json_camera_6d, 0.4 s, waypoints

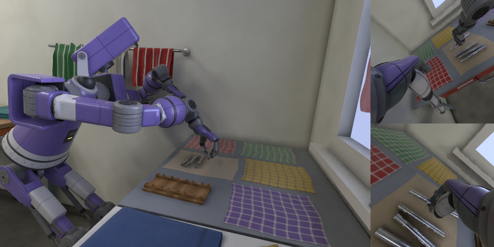R 97 135 1013, -6 97 22, 98 10 -19, 0, tips 14 45 121, 22 53 124, 4 52 123, -12 52 120. L -46 -61 1236, -6 98 21, -96 -12 25, 96, tips 15 12 123, 21 -106 124, 4 -106 125, -13 -107 122. Base. Camera 1157, 6 -98 -21
{"right": {"position": [0.097, 0.135, 1.013], "rotation": [0.206, -0.201, 0.958, 0.977, 0.102, -0.189], "gripper": 0.000, "thumb": [0.014, 0.045, 0.121], "index": [0.022, 0.053, 0.124], "middle": [0.004, 0.052, 0.123], "ring": [-0.012, 0.052, 0.120]}, "left": {"position": [-0.046, -0.061, 1.236], "rotation": [-0.271, 0.187, -0.944, -0.961, -0.115, 0.252], "gripper": 0.096, "thumb": [0.015, 0.012, 0.123], "index": [0.021, -0.106, 0.124], "middle": [0.004, -0.106, 0.125], "ring": [-0.013, -0.107, 0.122]}, "base": [0.000, 0.000, 0.000]}

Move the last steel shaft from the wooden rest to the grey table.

{"right": {"position": [0.096, 0.148, 1.015], "rotation": [0.167, -0.204, 0.965, 0.984, 0.095, -0.151], "gripper": 0.000, "thumb": [0.018, 0.058, 0.116], "index": [0.021, 0.046, 0.121], "middle": [0.004, 0.049, 0.122], "ring": [-0.012, 0.052, 0.121]}, "left": {"position": [-0.046, -0.062, 1.236], "rotation": [-0.270, 0.188, -0.944, -0.961, -0.115, 0.252], "gripper": 0.096, "thumb": [0.015, 0.012, 0.123], "index": [0.021, -0.106, 0.124], "middle": [0.004, -0.106, 0.125], "ring": [-0.013, -0.107, 0.122]}, "base": [0.000, 0.000, 0.000]}
